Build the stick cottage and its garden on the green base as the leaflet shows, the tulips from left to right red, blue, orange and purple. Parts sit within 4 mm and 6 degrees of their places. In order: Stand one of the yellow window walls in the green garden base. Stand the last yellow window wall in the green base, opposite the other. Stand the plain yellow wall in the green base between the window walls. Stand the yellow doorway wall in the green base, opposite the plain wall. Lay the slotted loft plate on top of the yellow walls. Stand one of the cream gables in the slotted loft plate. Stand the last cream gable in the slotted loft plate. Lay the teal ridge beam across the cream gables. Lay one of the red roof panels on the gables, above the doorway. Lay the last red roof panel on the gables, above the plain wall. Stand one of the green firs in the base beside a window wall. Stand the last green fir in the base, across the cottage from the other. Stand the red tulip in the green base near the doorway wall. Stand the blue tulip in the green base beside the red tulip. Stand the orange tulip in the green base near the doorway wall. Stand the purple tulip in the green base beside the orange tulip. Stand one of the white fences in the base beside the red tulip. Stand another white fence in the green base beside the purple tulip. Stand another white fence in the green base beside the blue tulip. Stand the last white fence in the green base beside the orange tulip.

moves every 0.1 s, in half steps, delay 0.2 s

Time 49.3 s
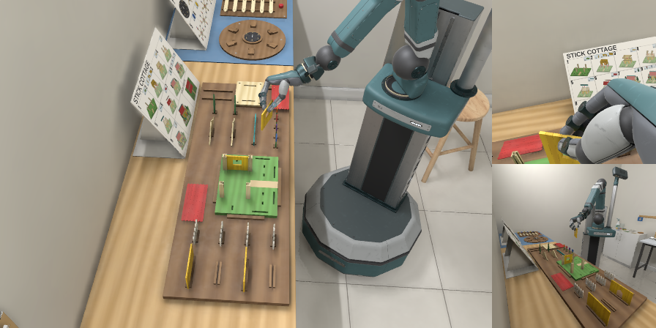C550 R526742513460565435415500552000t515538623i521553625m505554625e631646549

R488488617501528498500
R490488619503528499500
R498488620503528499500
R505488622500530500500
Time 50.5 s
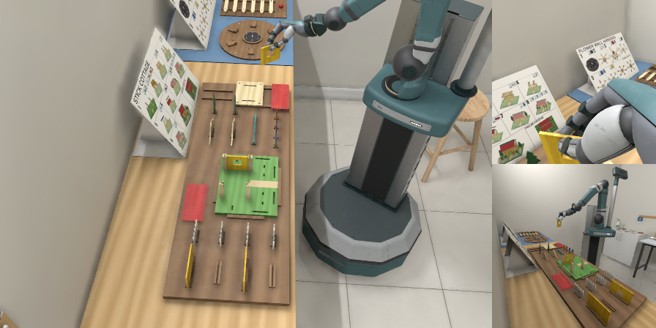C550 R531734582431565468458500591000t515538623i521553625m505554625e645645551

R558488607501530498500
R563488603502530501500
R568488599502530501500
R573488595501530498500
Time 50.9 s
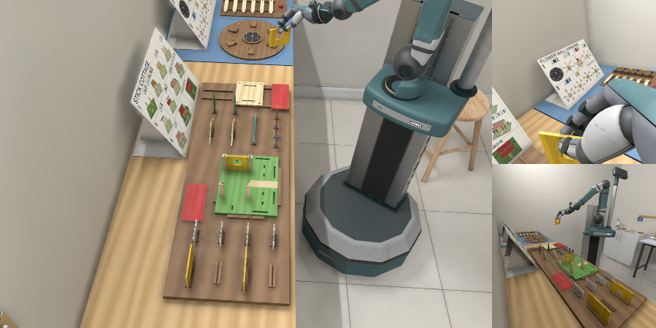C550 R541731604426565483477500597000t515538623i521553625m505554625e647645549

R581486591501530498500t501509498i500494498m500496498
R583486588500530500500
R581486587500530500500
R572486583501528498500
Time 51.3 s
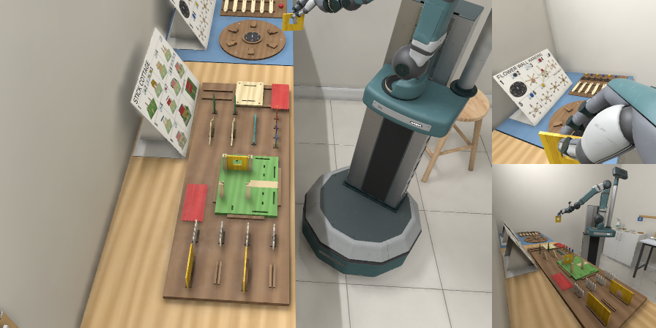C550 R555728623424565498498500600000t515538623i521553625m505554625e649645546

R548492557501518498500
R523496527
hold
hold
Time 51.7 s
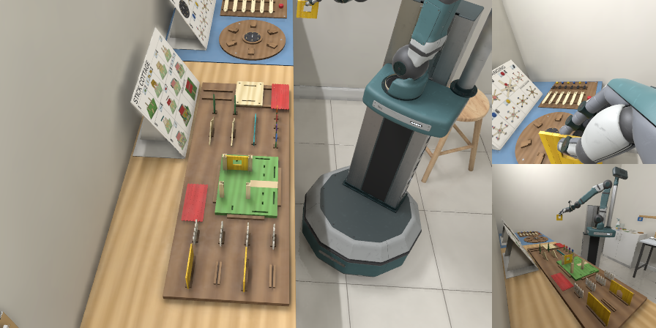C550 R568726638425565511515500599000t515539624i522553625m505554625e649645544

hold
hold
hold
R502502501
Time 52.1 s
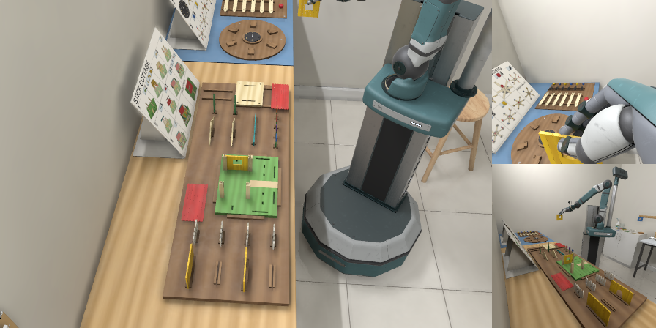C550 R569726639425565512516500599000t515539624i522553625m505554625e649645544

hold
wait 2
B500500503
B500500512
B500500527
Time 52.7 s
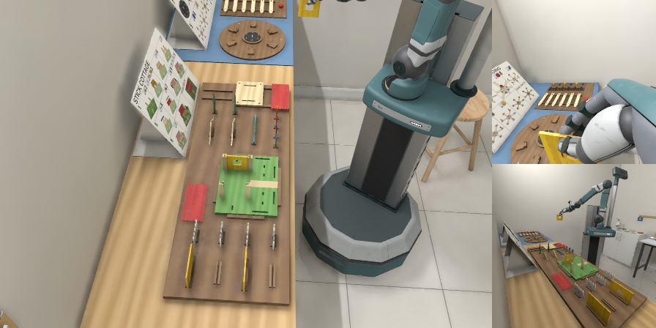C550 R569726639425565513516500599000t515539624i522553625m505554625e648645545

R498500499 B500500543
B500500555
R498500499 B500500565
B500500572
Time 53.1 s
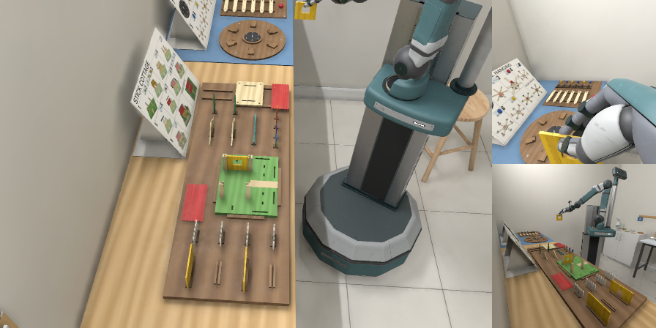C550 R564726633424565507509500600000t515539624i522553625m505554625e650645544

B500500577
B500500578
B500500576
B500500570
